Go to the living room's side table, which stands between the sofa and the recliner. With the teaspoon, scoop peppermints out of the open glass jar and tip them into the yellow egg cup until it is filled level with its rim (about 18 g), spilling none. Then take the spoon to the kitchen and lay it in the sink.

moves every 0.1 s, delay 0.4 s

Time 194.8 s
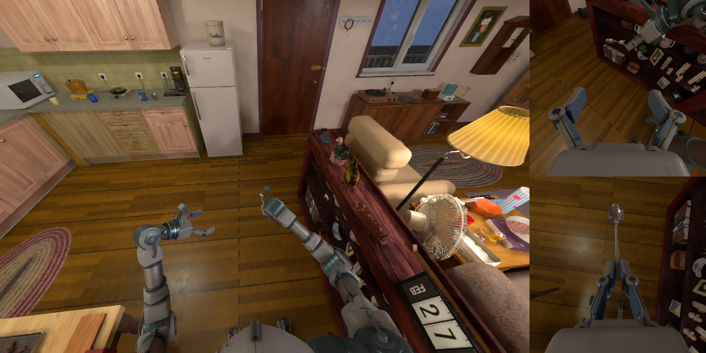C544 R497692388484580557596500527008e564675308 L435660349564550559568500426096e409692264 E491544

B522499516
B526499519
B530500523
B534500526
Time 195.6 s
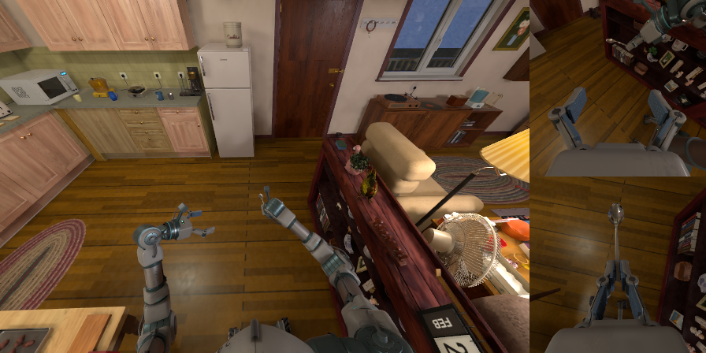C544 R496691388484580557596500527008e564675307 L435660349564550559568500426096e409692264 E491544

B551501538
B555500541
B558500543
B560501545
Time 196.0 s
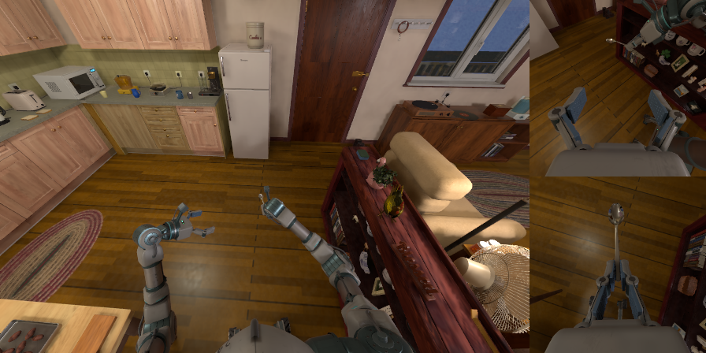C544 R496692388484580557596500527008e564675305 L435660349564550559568500426096e409692263 E491544

B563502548
B566502549
B567501550
B569501552
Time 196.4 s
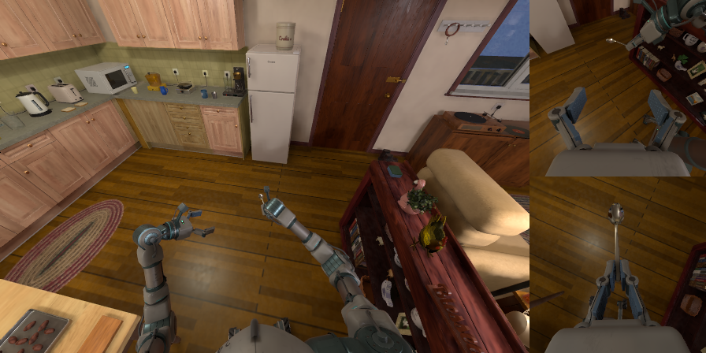C544 R496692388484580557596500527008e565675304 L435660349564550559568500426096e409692263 E491544

B570502553
B572502554
B573502555
B575502556
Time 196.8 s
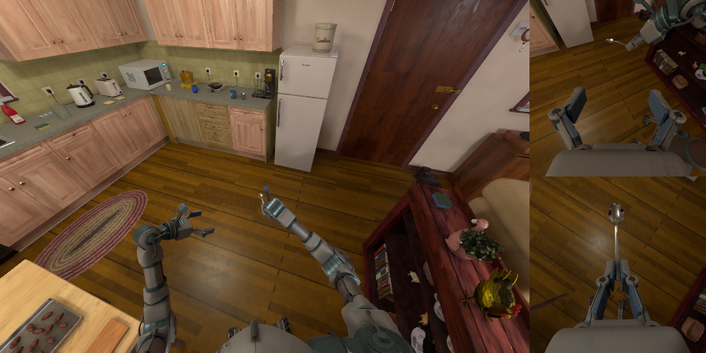C544 R496692388484580557596500527008e565675303 L435660349564550559568500426096e409692262 E491544

B575502556
B575502556
B576502557
B576502557
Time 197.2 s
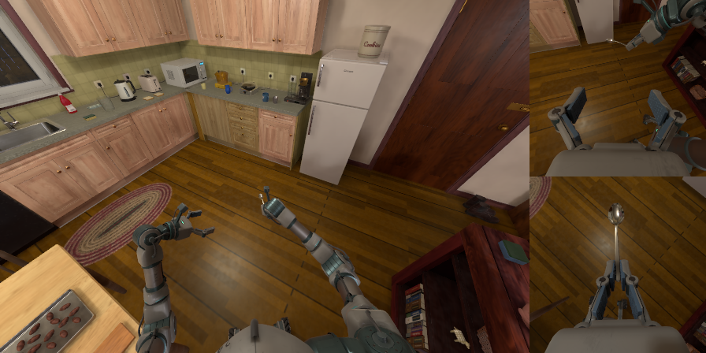C544 R496691388483580557596500527008e564675303 L434660349564550559568500426096e409692262 E491544

B575502556
B574502555
B574502556
B572502554
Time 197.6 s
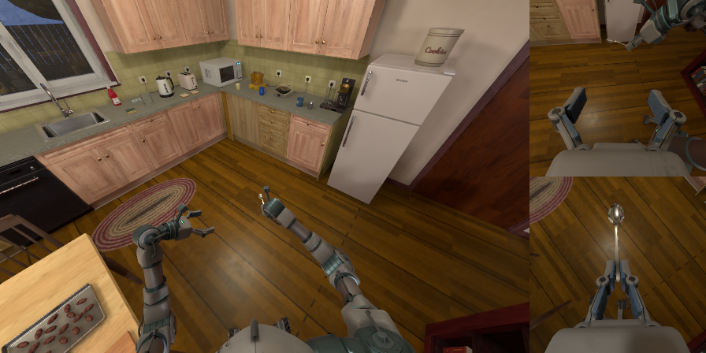C544 R496691388484580557596500527008e564675303 L434660349564550559568500426096e409692262 E491544

B571502554
B569502552
B567501550
B566501549
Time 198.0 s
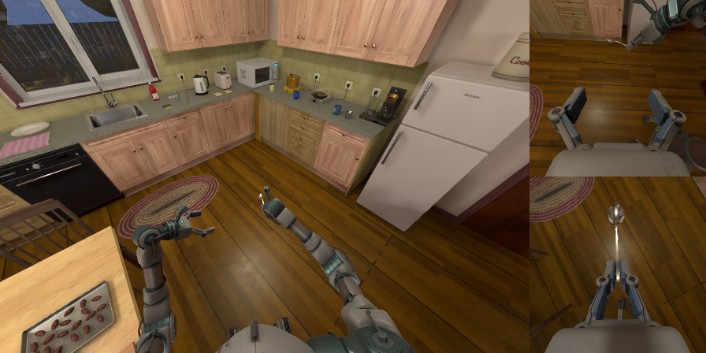C544 R496692388484580557596500527008e564675303 L434660349564550559568500426096e409692261 E491544

B563501548
B561501546
B558501544
B556501542
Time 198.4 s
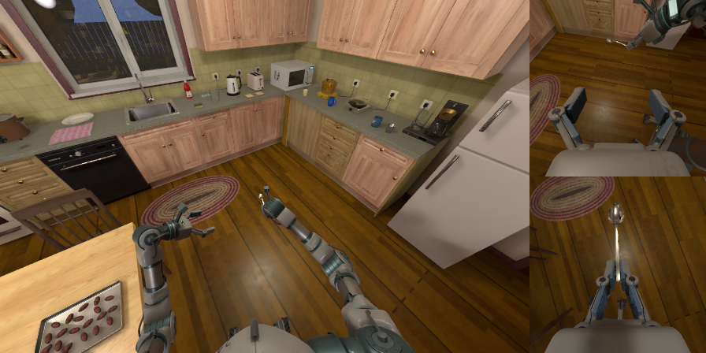C544 R496692388484580557596500527008e565675304 L435660349564550559568500426096e409692262 E491544

B552501539
B549501536
B545500534
B541500531
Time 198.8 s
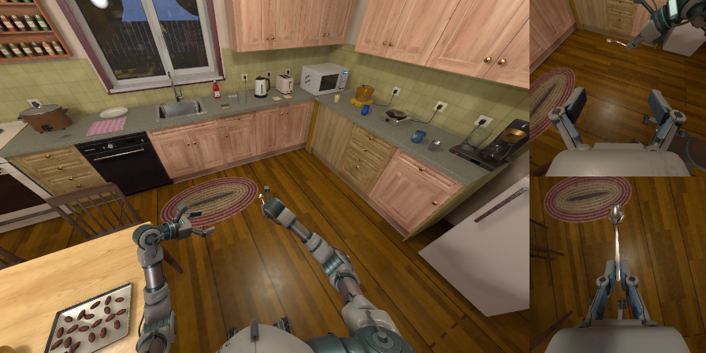C544 R496692388484580557596500527008e564675304 L435660349564550559568500426096e409692262 E491544

B538500528
B535500526
B530500523
B526500520
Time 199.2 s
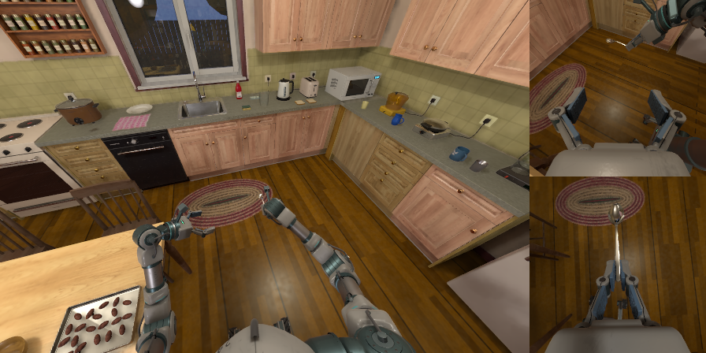C544 R497692387484581557596500527008e565675305 L435660349564550559568500426096e409692262 E491544

B522500517
B518500513
B513500510
B509500507
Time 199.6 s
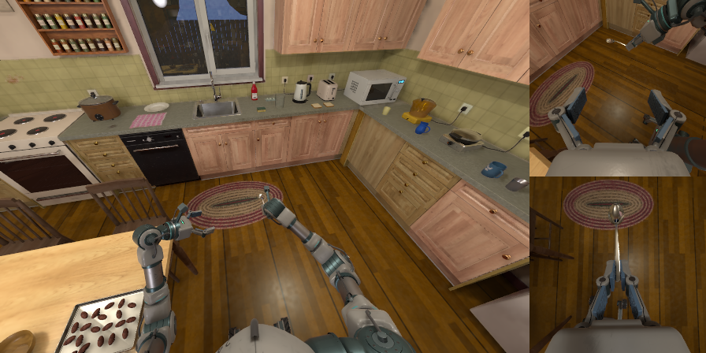C544 R496692388484581557596500527008e564675306 L435660349564550559568500426096e409692263 E491544

B505500504
B503500501
B504500500
B509500500
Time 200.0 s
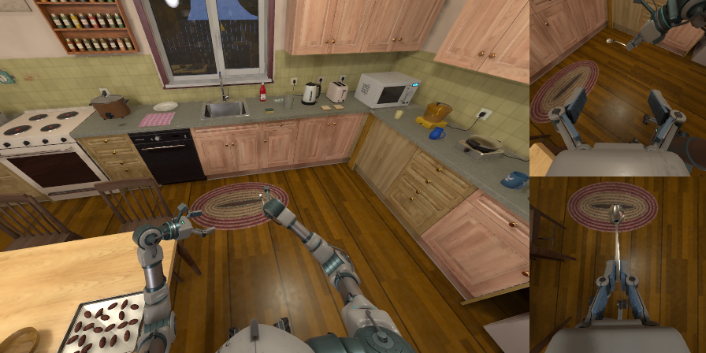C544 R497692388484580557596500527008e564675307 L435660349564550559568500426096e409692263 E491544

B516500500
B522500500
B526500500
B531500501
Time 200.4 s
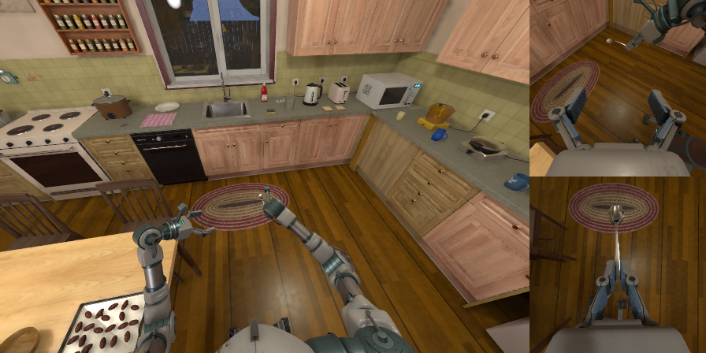C544 R496691388484580557596500527008e564675309 L435660349564550559568500426096e409692265 E491544

B537500501
B541500501
B545501500
B549501500
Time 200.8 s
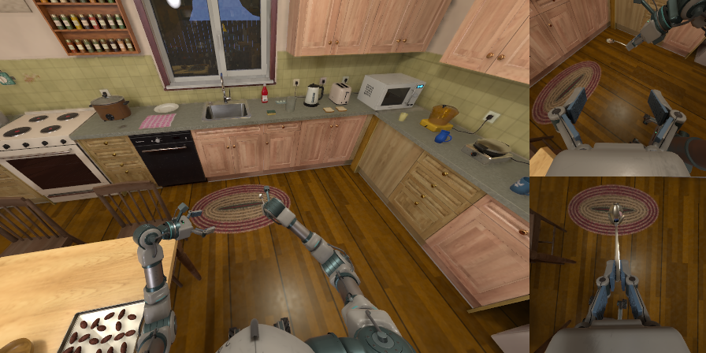C544 R497692388484580557596500527008e564675307 L435660349564550559568500426096e409692263 E491544

B554501501
B558500502
B561500501
B564501501
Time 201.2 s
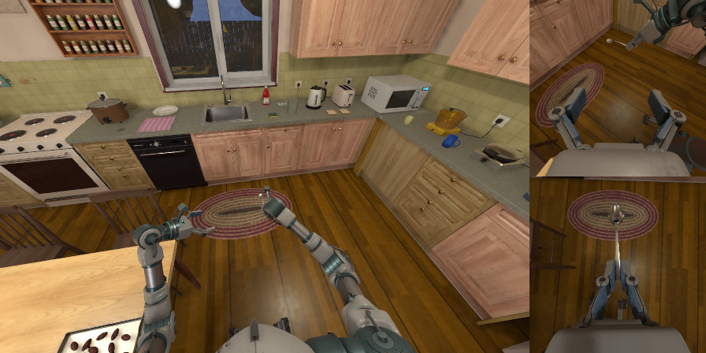C544 R496692388484580557596500527008e564675306 L435660349564550559568500426096e409692262 E491544

B566501501
B568501501
B570501501
B571501501
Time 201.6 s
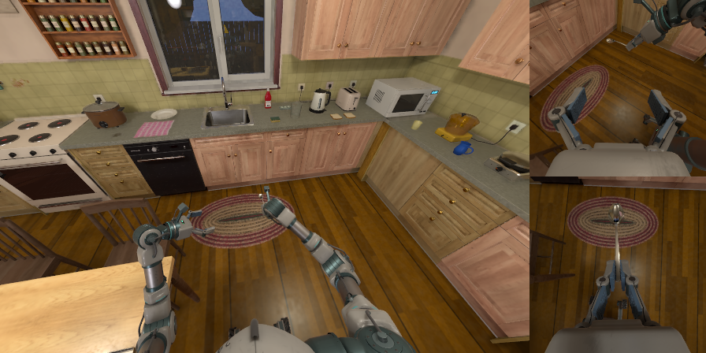C544 R497692388484580557596500527008e564675306 L435660349564550559568500426096e409692261 E491544

B573500501
B574500501
B574501502
B575501502
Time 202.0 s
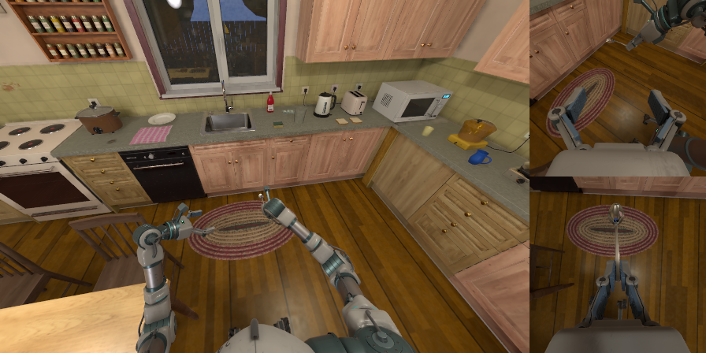C544 R496691388484580557596500527008e564675305 L435660349564550559568500426096e409692261 E491544

B574501501
B573501501
B572501501
B571501501
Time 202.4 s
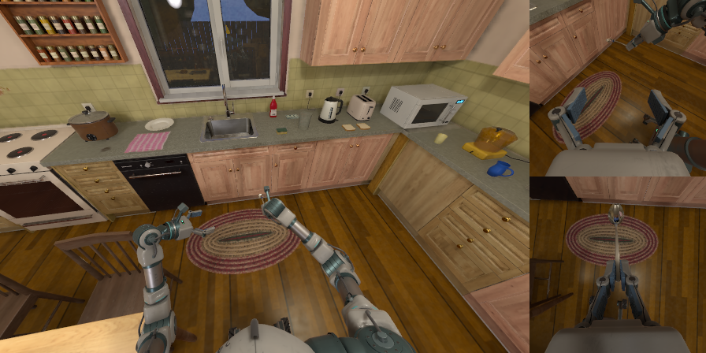C544 R496692388484580557596500527008e564675305 L435660349564550559568500426096e409692260 E491544

B568501501
B565501501
B563500501
B560500501
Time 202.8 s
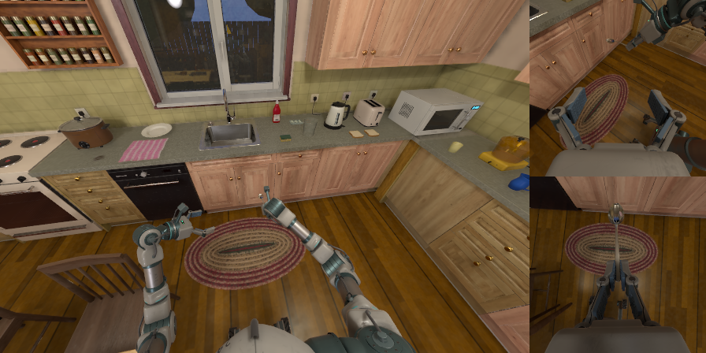C544 R497692388484580557596500527008e564675305 L435660349564550559568500426096e409692260 E491544

B556500501
B552501501
B548501501
B545501501
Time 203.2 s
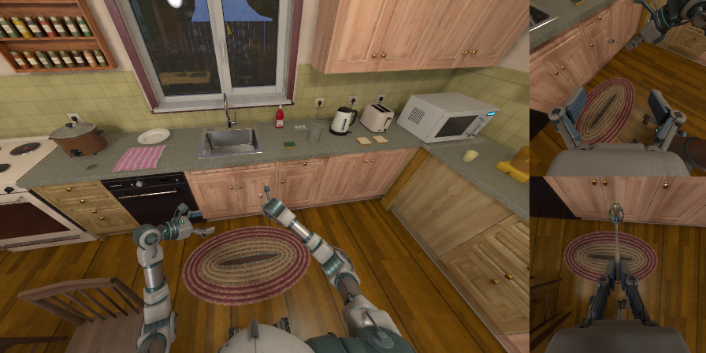C544 R497692388484580557596500527008e564675305 L435660349564550559568500426096e410692261 E491544

B540500501
B535500501
B530500500
B525500500
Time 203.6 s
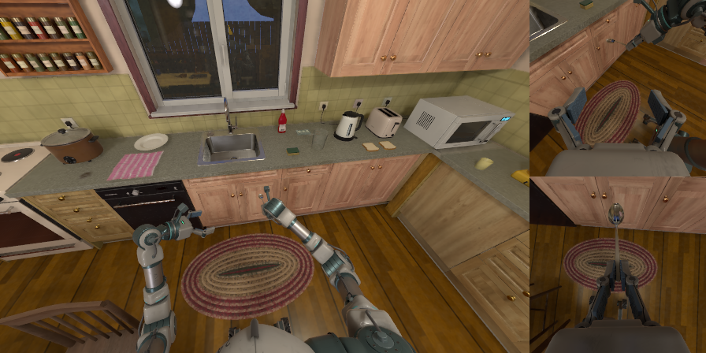C544 R496692388484580557596500527008e564675306 L435660349564550559568500426096e409692261 E491544

B520500500
B514501500
B509501500
hold
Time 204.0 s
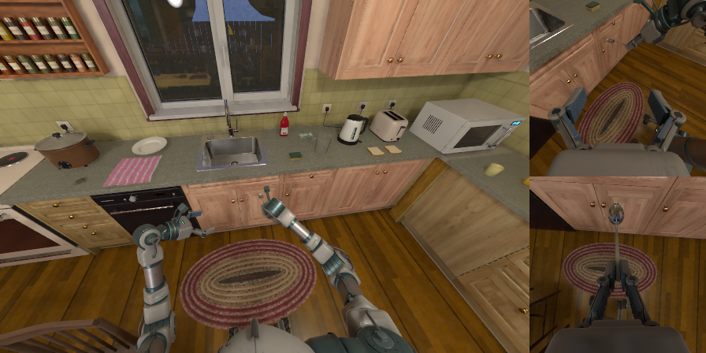C544 R497692387484580557596500527008e564675307 L435660349564550559568500426096e409692262 E491544

hold
hold
hold
hold
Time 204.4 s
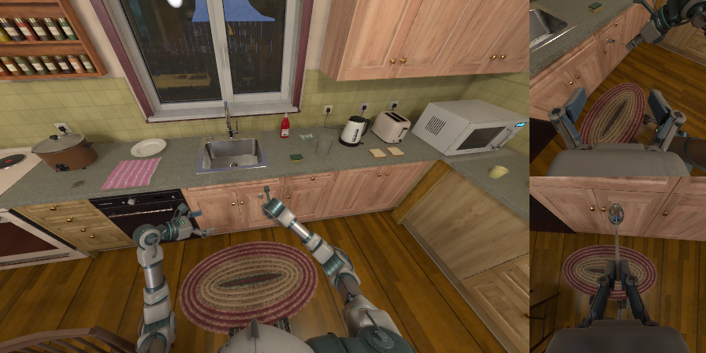C544 R497692388484580557596500527008e564675308 L435660349564550559568500426096e409692263 E491544

hold
hold
hold
hold
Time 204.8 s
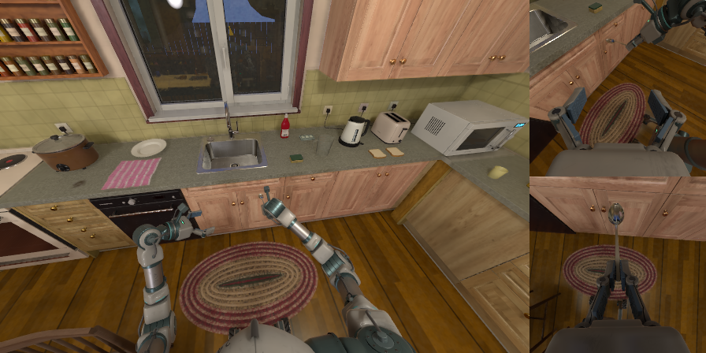C544 R497692388484580557596500527008e564675309 L435660349564550559568500426096e409692264 E491544

B503498503
B508495508
B514491514
B519488520
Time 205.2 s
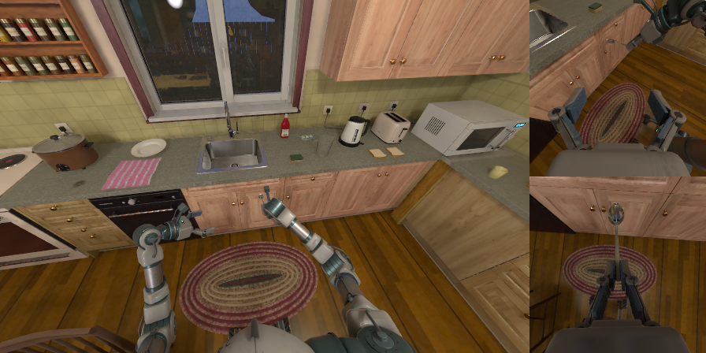C544 R497692388484580557596500527008e564675309 L435660349564550559568500426096e409692264 E491544

B526484526
B533481533
B538477537
B541475542
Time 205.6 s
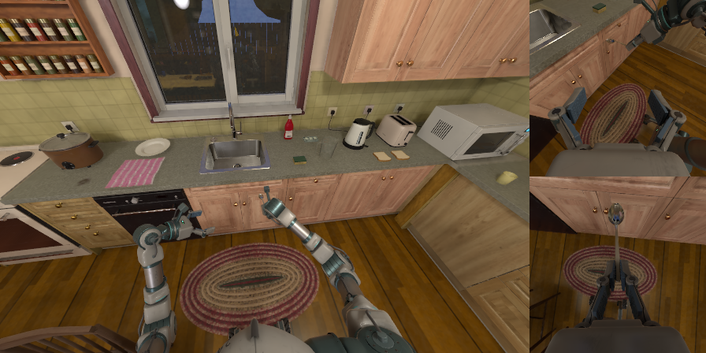C543 R497691389484580557596500527008e564676308 L435660350564550559568500426096e409692265 E491544

B546473547
B550471551
B553469554
B556468558
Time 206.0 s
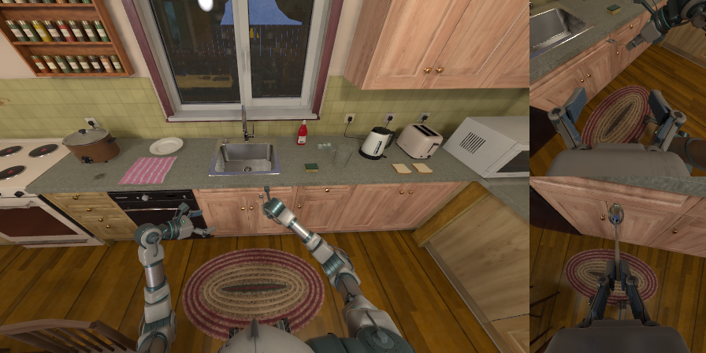C543 R497691390484580558596500527008e564676308 L436660351564550559568500426096e409692267 E491544

B558467560
B560465562
B561464563
B562464563
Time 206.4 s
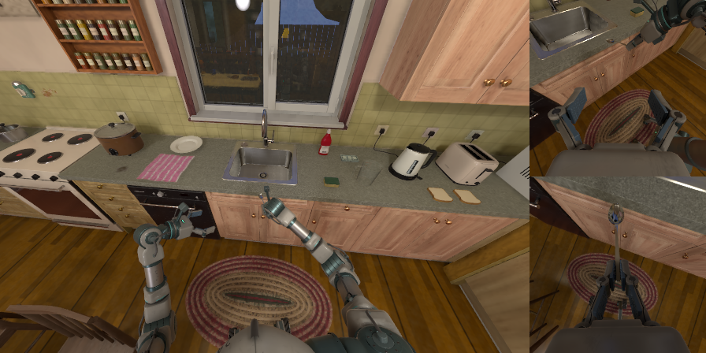C543 R496691390484580558596500527008e563676307 L435660351564550559568501426096e408692266 E491544

B563464563
B563465563
B560466562
B558467559
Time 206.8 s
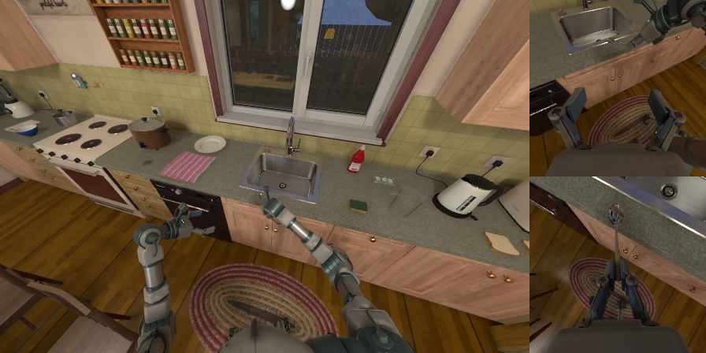C543 R496691390484580557596500527008e562675306 L435660351564550559568500426096e407692265 E491544

B556468556
B554469555
B549471551
B545473546
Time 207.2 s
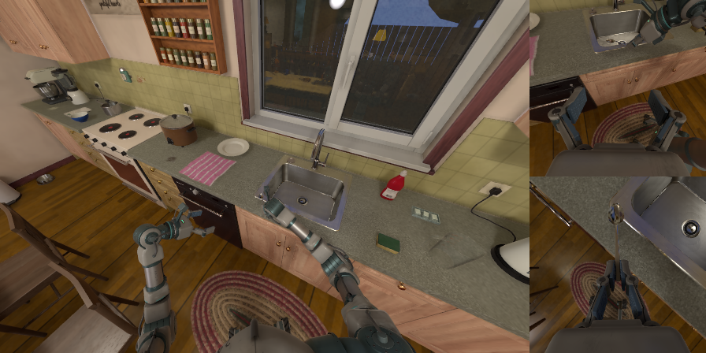C544 R496692389484581557596500527008e562675305 L434660350564550559568500426096e407692263 E491544

B541475542
B536477538
B530481532
B525485525
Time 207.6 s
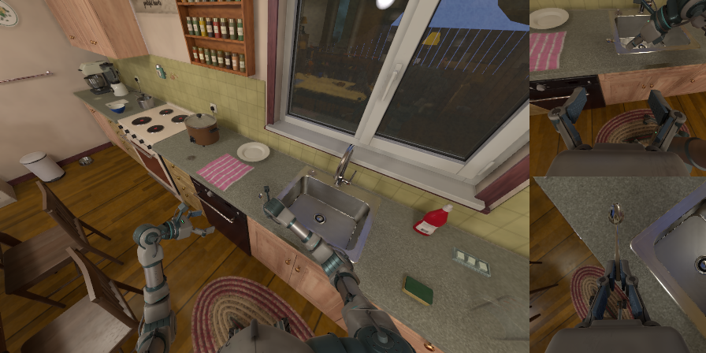C544 R496692389484580557596500527008e563676306 L435660350564550559568500426096e408692264 E491544

B519489519
B513492514
B507496508
hold
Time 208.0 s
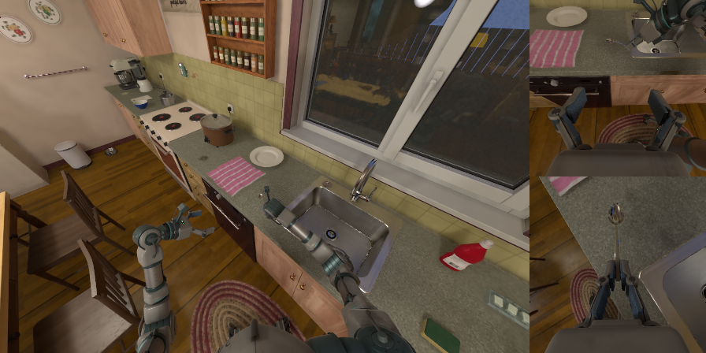C544 R496692387483580557596500527008e562676305 L434660348564550559568500426096e407692262 E491544

hold
hold
hold
hold
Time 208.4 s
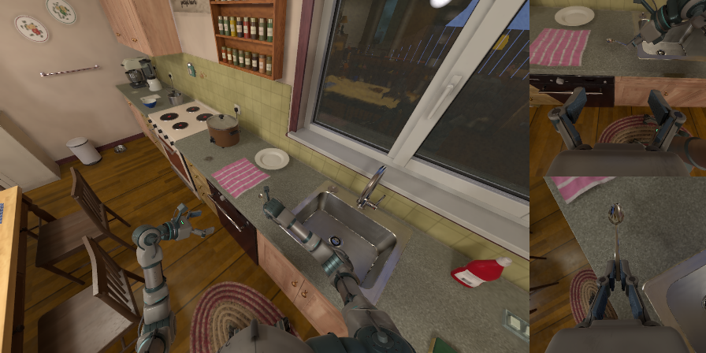C544 R496692387484580557596500527008e562676308 L434660348564550559568500426096e408692263 E491544

R507502498500498500500e510496502
R515503495500496500500e523492501
R528505492500493500500e534494495
R537507490500490500500
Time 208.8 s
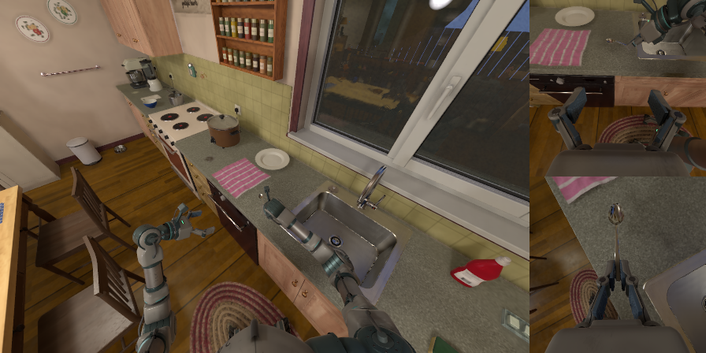C544 R497692388484580557596500527008e564676309 L435660349564550559568500426096e409692264 E491544

R543509489499489501500
R546510488499488500500
R546510488500488500500
R546510488500488500500
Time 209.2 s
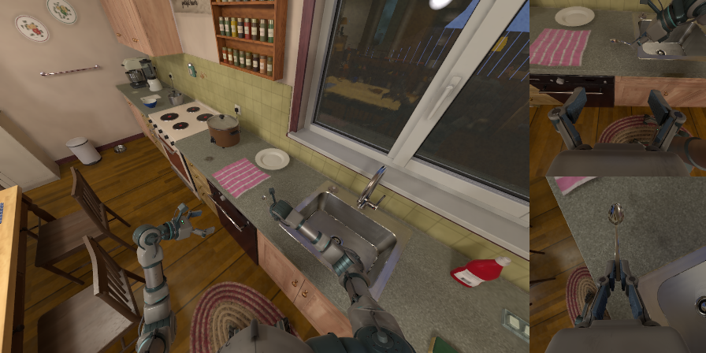C544 R505693386480580556594499535008e573674308 L435660349564550559568500426096e409692264 E491544

R546510488499487500500
R545510488499487500500
R545510488500488500500
R545509488500488500500
